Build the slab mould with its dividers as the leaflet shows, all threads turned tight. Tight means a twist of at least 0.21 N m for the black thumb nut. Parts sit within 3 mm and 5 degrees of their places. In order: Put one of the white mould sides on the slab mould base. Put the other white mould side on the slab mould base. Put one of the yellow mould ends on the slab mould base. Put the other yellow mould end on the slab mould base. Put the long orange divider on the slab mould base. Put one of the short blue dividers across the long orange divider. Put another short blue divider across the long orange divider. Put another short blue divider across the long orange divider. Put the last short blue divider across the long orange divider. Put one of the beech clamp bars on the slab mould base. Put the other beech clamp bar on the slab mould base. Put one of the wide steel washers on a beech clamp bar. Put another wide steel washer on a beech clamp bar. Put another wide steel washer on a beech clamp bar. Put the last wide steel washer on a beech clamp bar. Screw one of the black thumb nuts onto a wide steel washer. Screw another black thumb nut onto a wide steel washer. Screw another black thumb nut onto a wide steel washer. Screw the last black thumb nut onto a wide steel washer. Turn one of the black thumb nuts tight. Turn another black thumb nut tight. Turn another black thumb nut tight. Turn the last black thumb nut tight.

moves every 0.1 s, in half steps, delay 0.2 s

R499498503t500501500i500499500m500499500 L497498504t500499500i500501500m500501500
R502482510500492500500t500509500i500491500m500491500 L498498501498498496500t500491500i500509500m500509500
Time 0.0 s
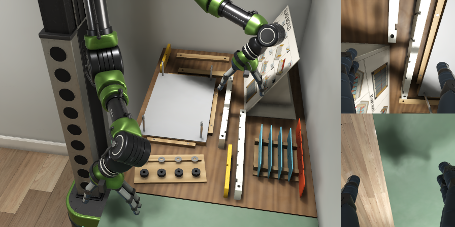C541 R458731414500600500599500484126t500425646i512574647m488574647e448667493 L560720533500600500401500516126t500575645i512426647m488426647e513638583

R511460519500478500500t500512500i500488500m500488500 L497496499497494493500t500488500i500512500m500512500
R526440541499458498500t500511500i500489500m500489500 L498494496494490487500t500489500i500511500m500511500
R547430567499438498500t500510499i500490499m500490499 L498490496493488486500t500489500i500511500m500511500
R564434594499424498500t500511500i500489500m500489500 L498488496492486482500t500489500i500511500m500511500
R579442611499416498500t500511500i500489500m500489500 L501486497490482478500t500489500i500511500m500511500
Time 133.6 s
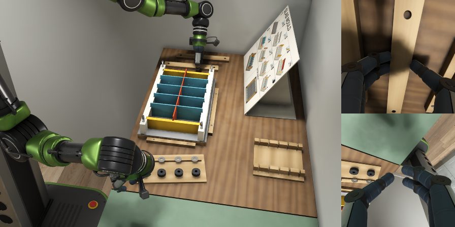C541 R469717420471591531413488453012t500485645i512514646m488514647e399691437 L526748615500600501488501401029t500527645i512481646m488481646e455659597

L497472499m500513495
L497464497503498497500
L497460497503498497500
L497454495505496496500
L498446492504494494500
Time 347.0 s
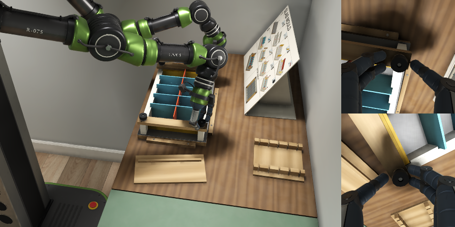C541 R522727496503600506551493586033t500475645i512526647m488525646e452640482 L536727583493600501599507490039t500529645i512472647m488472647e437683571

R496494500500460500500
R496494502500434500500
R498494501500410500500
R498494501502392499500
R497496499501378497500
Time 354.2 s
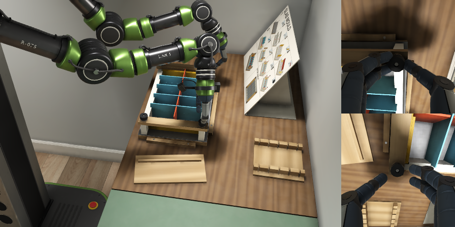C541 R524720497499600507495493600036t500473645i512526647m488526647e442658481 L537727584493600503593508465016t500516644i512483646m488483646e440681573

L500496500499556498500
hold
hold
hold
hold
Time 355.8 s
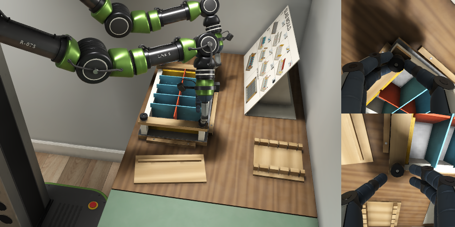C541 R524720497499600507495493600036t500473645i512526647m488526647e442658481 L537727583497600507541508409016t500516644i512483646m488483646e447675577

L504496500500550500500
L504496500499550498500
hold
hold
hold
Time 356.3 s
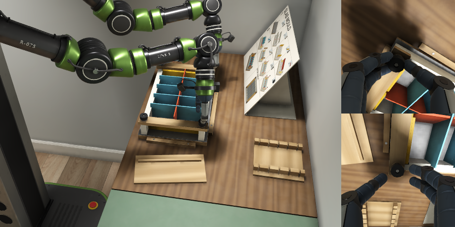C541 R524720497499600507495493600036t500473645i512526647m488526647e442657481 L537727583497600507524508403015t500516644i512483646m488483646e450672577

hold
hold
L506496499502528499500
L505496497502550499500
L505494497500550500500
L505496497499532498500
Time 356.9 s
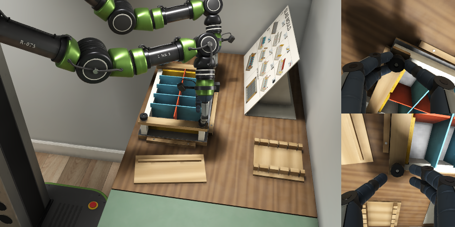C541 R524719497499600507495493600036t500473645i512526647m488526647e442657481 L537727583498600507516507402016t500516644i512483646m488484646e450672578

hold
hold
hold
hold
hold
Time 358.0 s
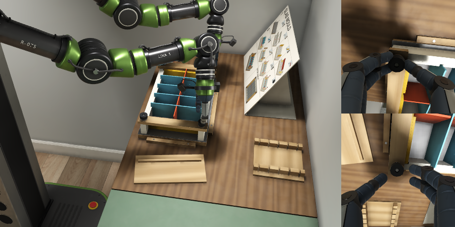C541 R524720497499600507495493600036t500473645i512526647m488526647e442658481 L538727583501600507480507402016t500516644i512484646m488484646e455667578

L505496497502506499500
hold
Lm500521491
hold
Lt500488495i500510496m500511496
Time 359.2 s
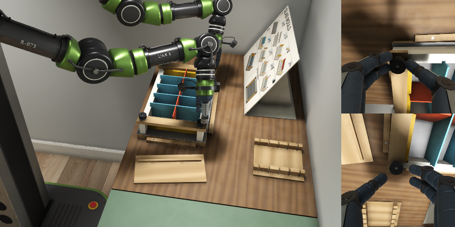C541 R524720497499600507495493600036t500473645i512526647m488526647e442658481 L539727583502600507470507405024t500521644i512481646m488480647e458664578

Lt500502501
hold
L496496500500480500500
L494494501500444500500
L494494501500410500500
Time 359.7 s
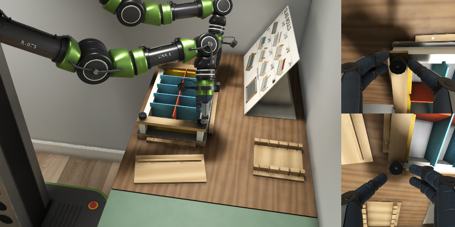C541 R524720497499600507495493600036t500473645i512526647m488526647e442658481 L539727583502600507470507405033t500526645i512476646m488475646e458664578

L493494499499390498500
L495494498499384498500
L496496497499382498500
L496498497499380498500
L498498496499380498500
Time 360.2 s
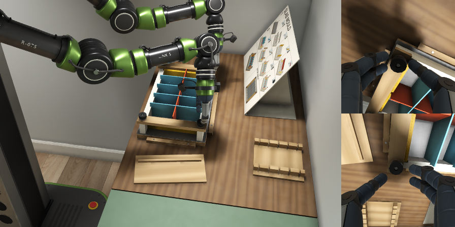C541 R524720497499600507495493600036t500473645i512526647m488526647e442658481 L538727583497600507532508406033t500526645i512476646m488475647e448674577

L500498496499400498500
L500496496499436498500
hold
L496498497502490499500
L497498499
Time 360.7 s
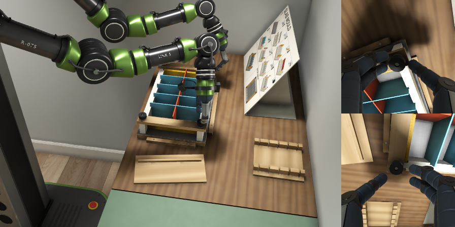C541 R524720497499600507495493600036t500473645i512526647m488526647e442658481 L539727583494600503584507446033t500526645i512476646m488475647e442679574

hold
L497498499500500500500
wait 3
L495496498
hold
hold
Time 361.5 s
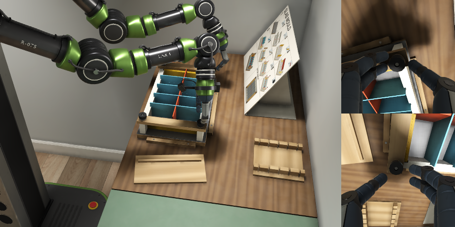C541 R524720497499600507495493600036t500473645i512526647m488526647e442658481 L538727583494600504585507448033t500526645i512476646m488475647e442679574

L497498499
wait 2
L499500498t500496500i500503500m500504500
L498502496t500492500i500506500m500507500
Lt500493498i500505499m500505499
Lt500498500i500502500m500502500
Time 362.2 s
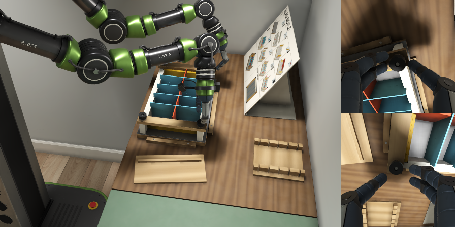C541 R524720497499600507495493600036t500473645i512526647m488526647e442658481 L538727583494600504585507448030t500524645i512477646m488477647e442679574

Li500504500m500505500
L497496499500504500500t500501501i500503501m500504501
L499496498500522500500m500505500
L499498498500542500500t500493498i500504499m500505498
L501498497500558500500t500482493i500512495m500512495
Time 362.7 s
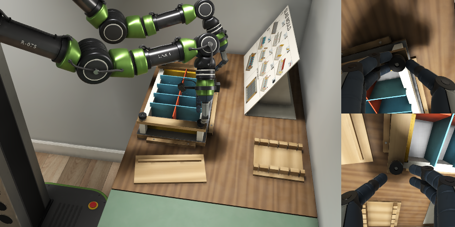C541 R524720497499600507495493600036t500473645i512526647m488526647e442658481 L538727583494600504585507447022t500521646i512482647m488482647e442679574

L502498499500562500500t500474487i500519491m500519491
L502496499500548500500t500477489
Lt500477490i500520492m500520492
Lt500478490i500520492m500520492
Lt500477489i500521491
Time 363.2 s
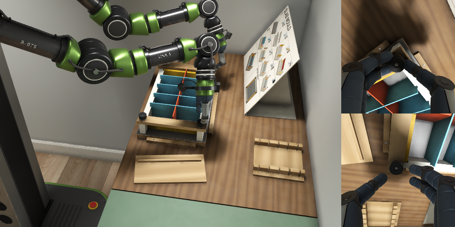C541 R524720497499600507495493600036t500473645i512526647m488526647e442658481 L538727583495600506562508422016t500516644i512483646m488484646e445677575

Lm500520491
hold
L501496502501516497500
L503496501501540497500
L503496501499552498500
hold
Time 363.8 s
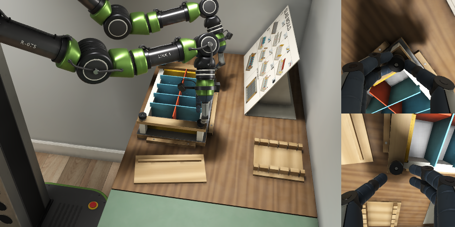C541 R524720497499600507495493600036t500473645i512526647m488526647e442658481 L538727582496600506555508417016t500516644i512483646m488484646e446676576

L503494501499522498500
hold
hold
hold
L504496500502524499500
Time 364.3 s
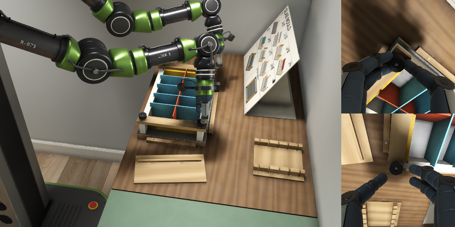C541 R524720497499600507495493600036t500473645i512526647m488526647e442658481 L538727582497600506540507409015t500516644i512483646m488484646e448674577

L504496500502544499500
L504494498502562499500
L504494498499564498500
L504494498499550498500
hold
hold
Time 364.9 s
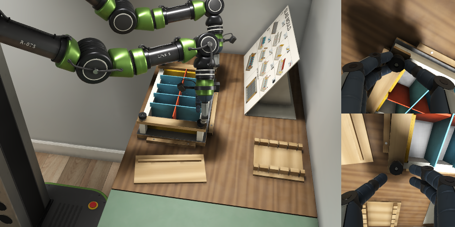C541 R524720497499600507495493600036t500473645i512526647m488526647e442658481 L538727582499600507511507401015t500516644i512483646m488484646e452670577

hold
hold
L505494497502530499500
L505494497500552500500
L505494497499552498500
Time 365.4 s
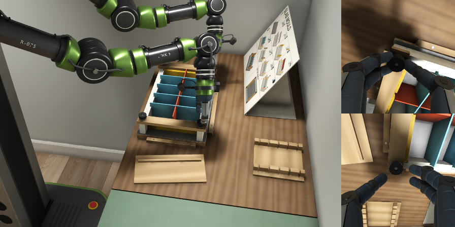C541 R524720497499600507495493600036t500473645i512526647m488526647e442658481 L538727582499600507503507400015t500516644i512483646m488485646e453669578

L505494497499534498500
hold
hold
hold
hold
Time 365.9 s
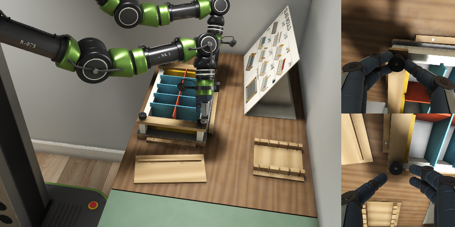C541 R524720497499600507495493600036t500473645i512526647m488526647e442658481 L538727582501600507480507402015t500516644i512483646m488485646e456666578

Lt500488496i500511496m500510497
Lt500501500i500501500m500501500
Lt500502500i500499500m500499500
Lt500502500i500498500m500497500
Lt500503500i500497500m500496500
Lt500505500i500495500m500494500
Lt500506500m500495499
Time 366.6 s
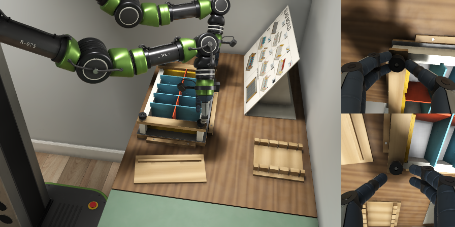C541 R524720497499600507495493600036t500473645i512526647m488526647e442658481 L538727582501600507479507402021t500519644i512481646m488481646e456666578

Lt500504501m500496500
Li500498500
Lm500499500
L496496500500476500500
L495496503502432499500m500501500
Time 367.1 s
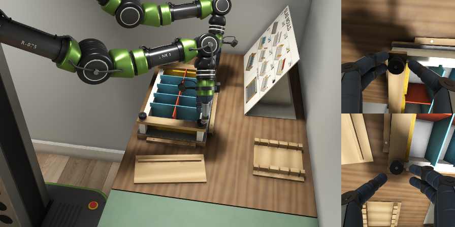C541 R524720497499600507495493600036t500473645i512526647m488526647e442658481 L539727582501600507478507403032t500525645i512476646m488475646e457665578

L493496503502388499500
L492496502500362500500
L493494499499352498500
L496496497499350498500
L499496494498376496500
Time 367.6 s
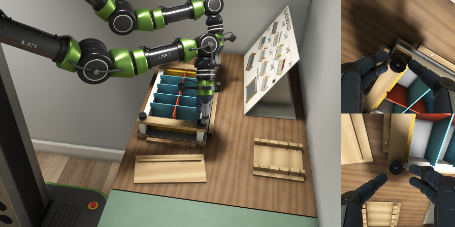C541 R524720497499600507495493600036t500473645i512526647m488526647e442658481 L538727583497600508535508407032t500525645i512476646m488476646e450672577

L502498495498420496500
hold
L498498496
hold
hold
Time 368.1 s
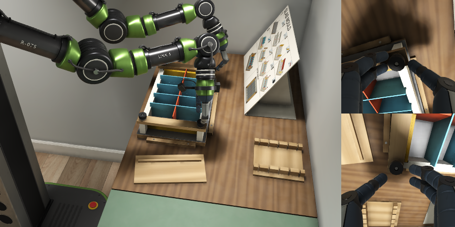C541 R524720497499600507495493600036t500473645i512526647m488526647e442658481 L539727583494600504585507448032t500525645i512476646m488476646e442679574

L497498499t500496500i500504500m500504500
L497500499t500493500i500507500m500507500
Lt500494498i500505499m500505499
Lt500498500i500502500m500502500
Lm500504500
L497498499500504500500t500502501i500499501
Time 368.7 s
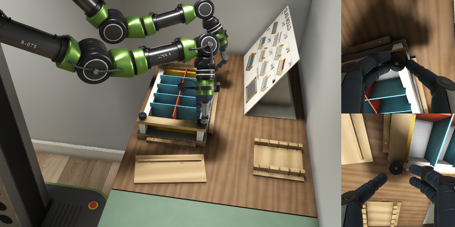C541 R524720497499600507495493600036t500473645i512526647m488526647e442658481 L538727583494600504585507448022t500520645i512480646m488481646e442679574

L497498499500522500500m500501500
L497498499500542500500t500492497i500506498m500505498
L499498498500558500500t500487496i500510497m500508497
L500498500500562500500t500488496
L500496500500546500500t500488495i500510496m500510496
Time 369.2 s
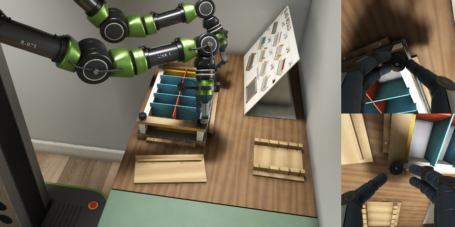C541 R524720497499600507495493600036t500473645i512526647m488526647e442658481 L538727583495600504578507437020t500519645i512481646m488483646e442679574

L500496500t500486494i500512495m500512495
Lt500484493i500514495m500514495
Lt500482492i500515494m500516494
Lt500480490i500517493m500518493
Lt500479489i500518492m500519492
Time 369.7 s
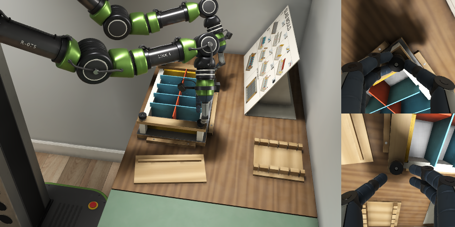C541 R524720497499600507495493600036t500473645i512526647m488526647e442658481 L538727582495600505560507421016t500516644i512483646m488484645e445676576

L501496502502516499500t500479490i500518493
L501496502502542499500
L503494501501552497500
L503494501499542498500
Li500519492m500517493
hold
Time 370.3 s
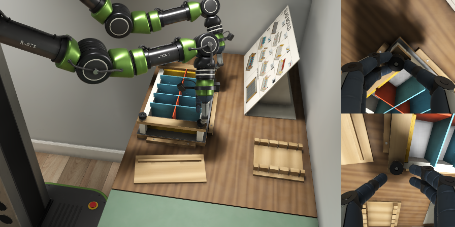C541 R524720497499600507495493600036t500473645i512526647m488526647e442658481 L538727582496600507545508411016t500516643i512482646m488484645e447675576

hold
hold
R497500499500484500500i500499500 Lt500484493i500515494m500513495
R497502499500470500500t500504499i500497499m500497499 L504496505502502499500t500495498i500505498m500505498
R497504499499454498500t500501500i500499500m500499500 L502496504502496499500t500501500i500499500m500499500
R497504499499446498500t500504499i500497499m500497499 L499494503502492499500t500502500i500498500m500498500
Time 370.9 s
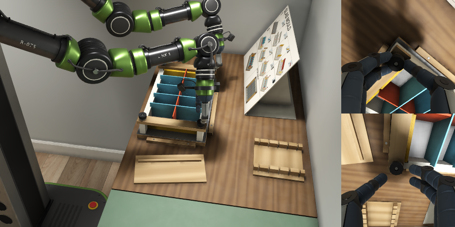C541 R524720497499600507494493600036t500473645i512526647m488526647e442658481 L538727582497600506540507409016t500516643i512482646m488484645e448674577

R497502499501438497500t500499500i500500501m500500501 L498484501t500503500i500497500m500496500
R497504499500430500500 L498472501t500503500i500496500m500495500
R496504497500422500500 L497458499t500506501i500495500m500492500
R496504495500416500500t500499501 L496450497t500507501m500493500
R494504496501414497500 L496460497t500505502m500495501
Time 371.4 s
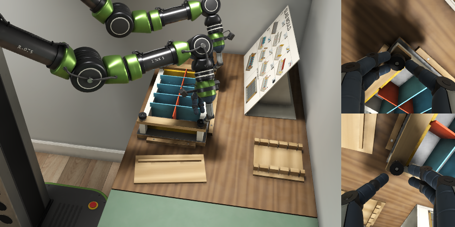C541 R524721497496600506453493588033t500475645i512525647m488525647e435666479 L538725583497600507543507410025t500521644i512478646m488480646e448674576

R494504496501414497500i500500499 Lt500503501m500498501
R495504498501418497500
R497504499499424498500 L497496499i500499500
R497502499499432498500
R497506499500440500500
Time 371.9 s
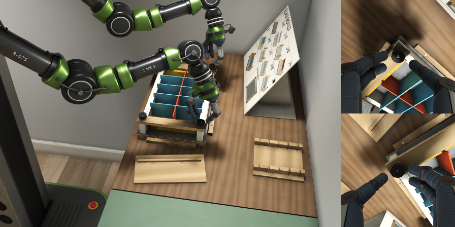C541 R523722497494600504415493552033t500474646i512524647m488525647e430673475 L538719583497600507543508410035t500527645i512475646m488474647e448674576

R496516497500458500500
R496528497502474499500
R496526497
hold
R497506499500500500500
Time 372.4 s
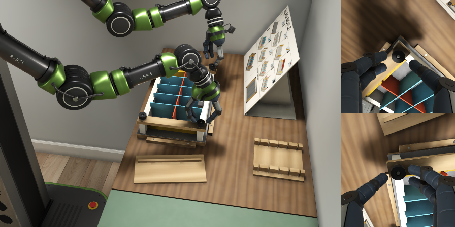C541 R523724497493600501402493517033t500474646i512525646m488525647e427675473 L538719583497600507543508410036t500527645i512474646m488474647e448674576

hold
hold
hold
R499500498t500506500i500492501m500494500
R499502498i500490501
